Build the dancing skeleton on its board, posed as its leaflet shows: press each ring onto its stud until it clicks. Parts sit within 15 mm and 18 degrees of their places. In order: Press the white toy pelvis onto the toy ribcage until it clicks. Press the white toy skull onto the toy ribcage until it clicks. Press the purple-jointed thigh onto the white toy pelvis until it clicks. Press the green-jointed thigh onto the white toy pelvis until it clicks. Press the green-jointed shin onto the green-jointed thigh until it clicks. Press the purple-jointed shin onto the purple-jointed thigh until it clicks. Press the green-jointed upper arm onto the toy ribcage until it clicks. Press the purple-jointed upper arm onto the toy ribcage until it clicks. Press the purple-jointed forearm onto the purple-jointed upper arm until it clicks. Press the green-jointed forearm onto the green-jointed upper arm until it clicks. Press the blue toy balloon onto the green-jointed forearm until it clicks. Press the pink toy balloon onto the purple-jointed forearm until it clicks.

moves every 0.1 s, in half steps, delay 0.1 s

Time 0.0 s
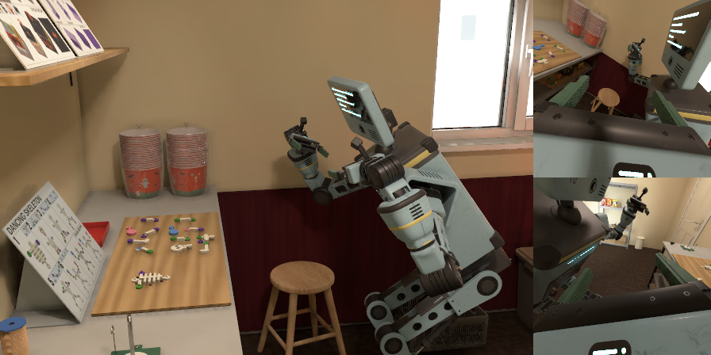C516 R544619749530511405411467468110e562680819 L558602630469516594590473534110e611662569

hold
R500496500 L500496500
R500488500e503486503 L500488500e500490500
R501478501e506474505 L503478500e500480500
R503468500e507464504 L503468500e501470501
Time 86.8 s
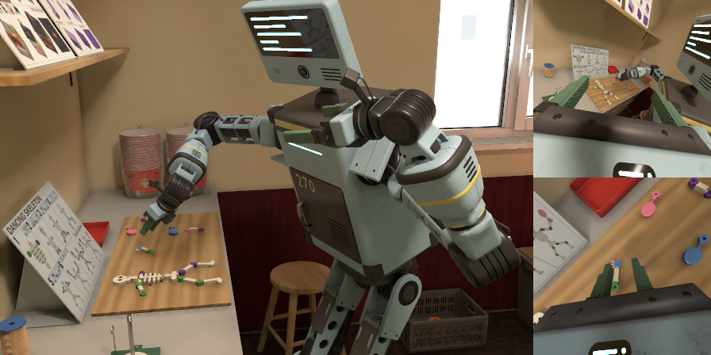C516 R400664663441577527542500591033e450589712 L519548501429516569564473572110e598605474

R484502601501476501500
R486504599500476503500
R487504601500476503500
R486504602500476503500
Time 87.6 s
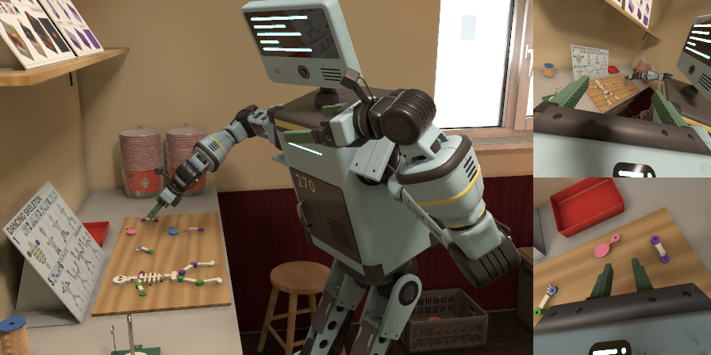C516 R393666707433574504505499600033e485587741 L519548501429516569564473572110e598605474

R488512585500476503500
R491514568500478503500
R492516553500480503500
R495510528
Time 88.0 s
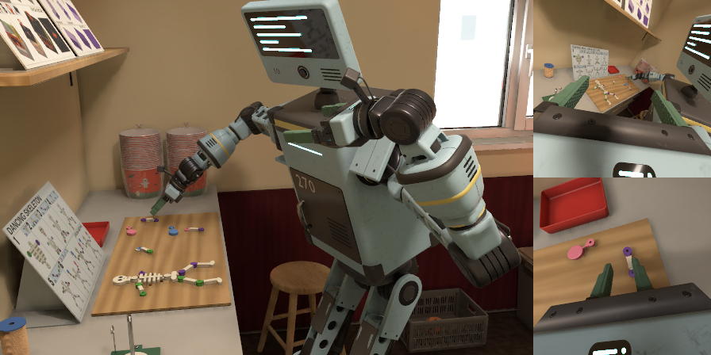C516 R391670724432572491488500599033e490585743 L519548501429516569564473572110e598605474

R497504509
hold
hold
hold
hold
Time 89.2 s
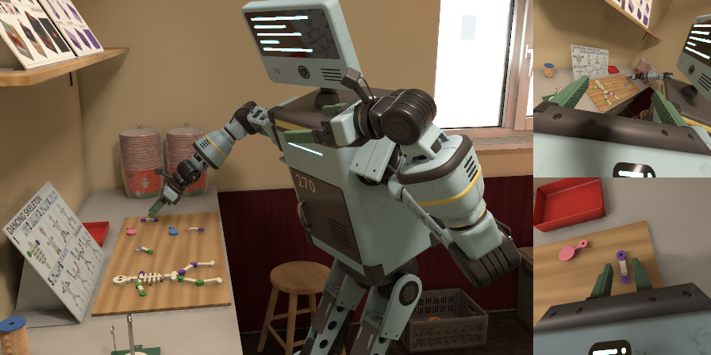C516 R387673725432572489485500599033e484585740 L519548501429516569564473572110e598605474

R497516500
R500510500
hold
R500502500499500499500
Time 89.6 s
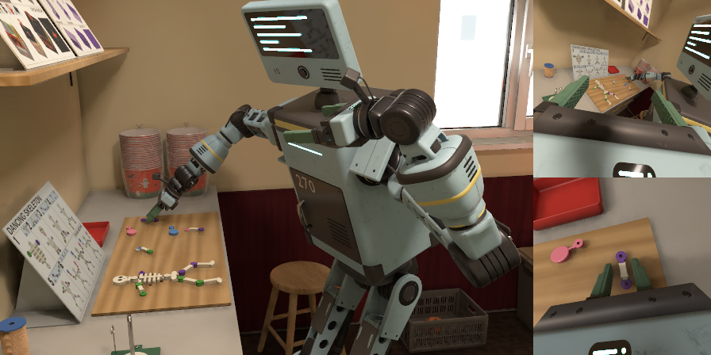C516 R385677725432572489485500599033e481587739 L519548501429516569564473572110e598605474

hold
R500502500500500500467
hold
hold
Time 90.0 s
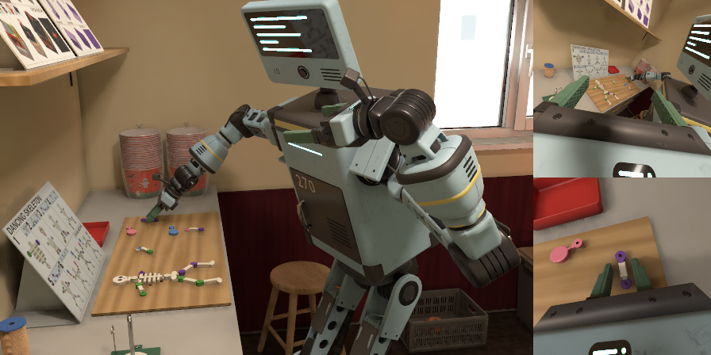C516 R385678725432572489485501599033e481587739 L519548501429516569564473572110e598605474

hold
hold
hold
hold
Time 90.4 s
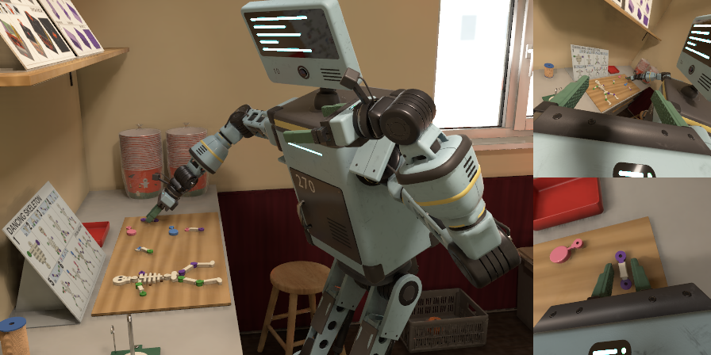C516 R385678725432572489485501599024e481587739 L519548501429516569564473572110e598605474

hold
hold
hold
R500480500
R501462496500498500500
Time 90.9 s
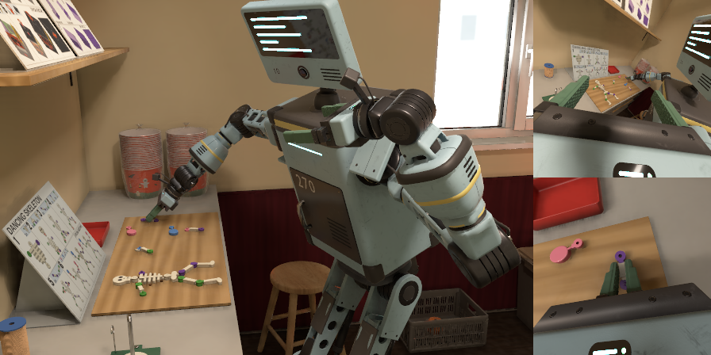C516 R385677725432572489485501599013e481587739 L519548501429516569564473572110e598605474

R505464477500492500500
R509474453500484500500
R511482433500478500500
R515488415500474500500
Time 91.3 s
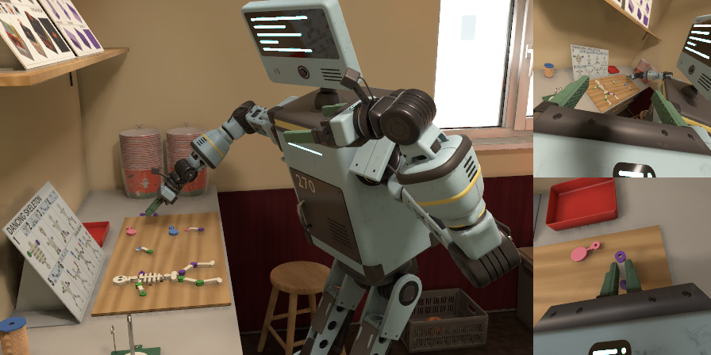C516 R387670718433572484477500597013e484584740 L519548501429516569564473572110e598605474

R517492400501472499500
R518492393500472500500
R521496390499474499500
R521496390499474499500
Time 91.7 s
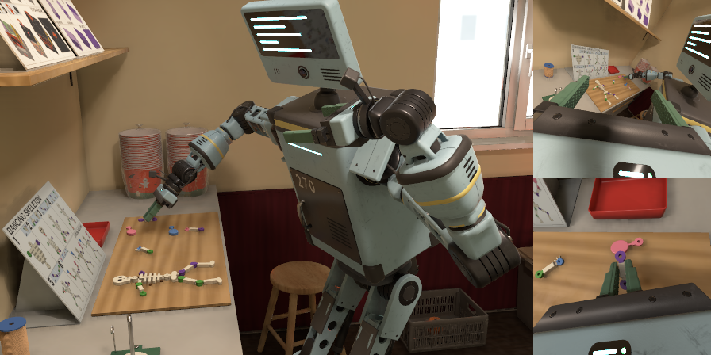C516 R391668697438573470457500590013e483584739 L519548501429516569564473572110e598605474

R520498392500474500500
R520500392500474500500
R520500392500472500500
R521502393500472500500
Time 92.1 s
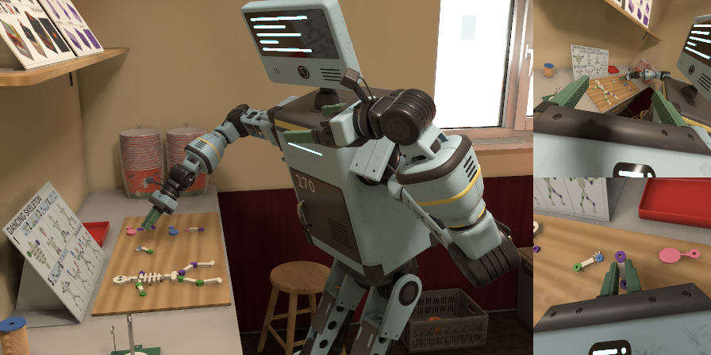C516 R395668673445573459440500580013e477586737 L519548501429516569564473572110e598605474

R520504392499474499500
R520506392499474499500
R518508393500474500500e451518462
R520508395500474500500
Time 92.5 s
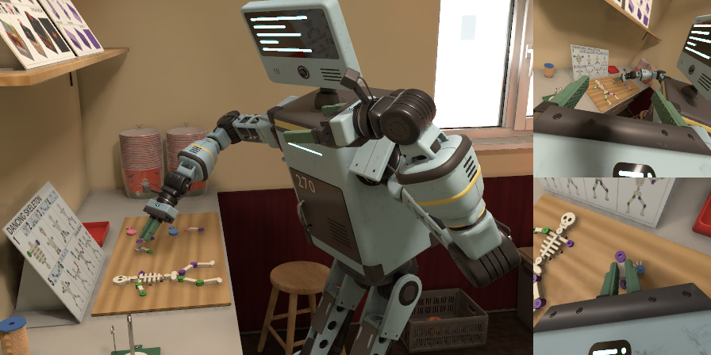C516 R400669649455573448425501566013e469591731 L519548501429516569564473572110e598605474

R518508399500472500500
R519516410501474499500
R512514426500476500500
R511516445500480500500
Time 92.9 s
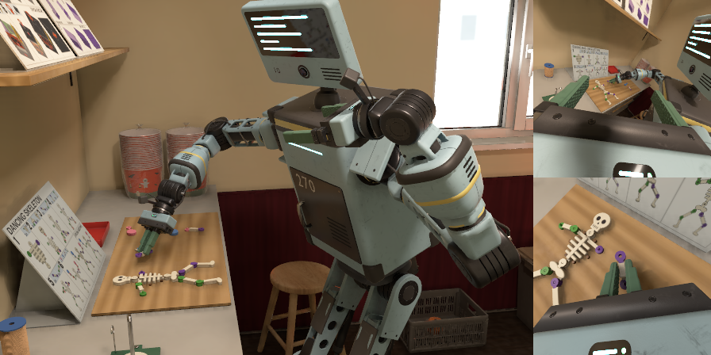C516 R403671628466573441413501550013e458595721 L519548501429516569564473572110e598605474

R506512470500488500500
hold
R500500500
hold
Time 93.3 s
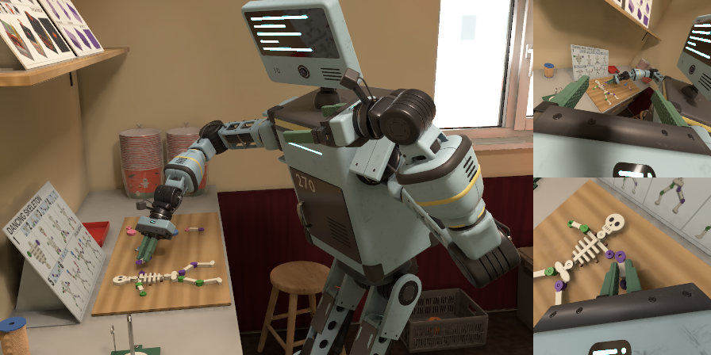C516 R405673623471573438410501543013e454597716 L519548501429516569564473572110e598605474

R503500497
R509500481500502500500
R516502466e488508483
R516508466e487508482
